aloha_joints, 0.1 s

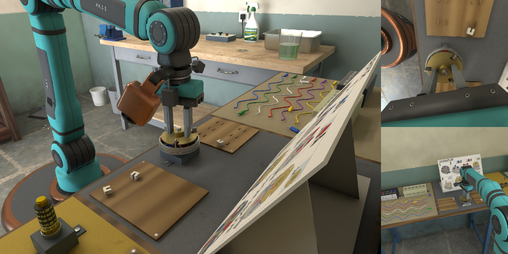R joints 8 2 101 0 77 73, 663 -87 71, 0 0 -100, 99 16 0, 35. Camera 1003 -559 371, -49 75 -45, 85 53 -3
[0.143, 0.027, 1.765, 0.000, 1.349, 1.266, 0.32]

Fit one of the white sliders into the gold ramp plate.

[0.143, 0.024, 1.743, 0.000, 1.375, 1.266, 0.32]
